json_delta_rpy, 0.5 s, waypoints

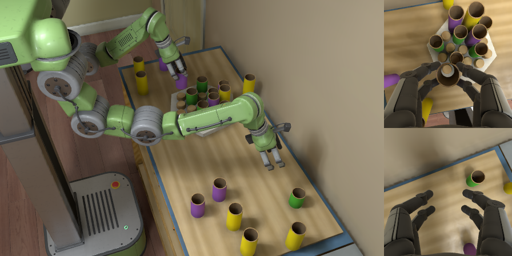R 667 -416 142, 43 -15 -89, -33 -94 0, 57, tips 19 -36 146, 18 36 146, -18 36 146, -18 -36 146. L 491 60 175, 36 -7 -93, -19 -98 0, 28, tips 18 22 146, 18 -22 146, -18 -22 146, -18 22 146. Base. Camera 146 -1099 1165, 22 64 -74, 95 -32 0

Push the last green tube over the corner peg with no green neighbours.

{"right": {"position": {"x": 37.7, "y": -113.4, "z": -32.5}, "rotation": {"roll": -0.5, "pitch": -0.6, "yaw": -9.8}, "thumb": {"thumb_x": 0.0, "thumb_y": 0.1, "thumb_z": 0.0}, "index": {"index_x": 0.0, "index_y": 0.8, "index_z": 0.0}, "middle": {"middle_x": 0.0, "middle_y": 0.3, "middle_z": 0.0}, "ring": {"ring_x": 0.0, "ring_y": -0.3, "ring_z": 0.0}}, "left": {"position": {"x": 0.0, "y": 0.4, "z": -0.6}, "rotation": {"roll": 0.0, "pitch": 0.0, "yaw": 0.1}, "grip": 0.10, "thumb": {"thumb_x": -0.4, "thumb_y": -6.5, "thumb_z": -2.1}, "index": {"index_x": 1.0, "index_y": 9.6, "index_z": -3.0}, "middle": {"middle_x": 1.0, "middle_y": 9.2, "middle_z": -3.0}, "ring": {"ring_x": 1.0, "ring_y": -9.4, "ring_z": -3.0}}, "base": {"forward": 0.2, "left": -0.1, "turn_left": 0.0}}
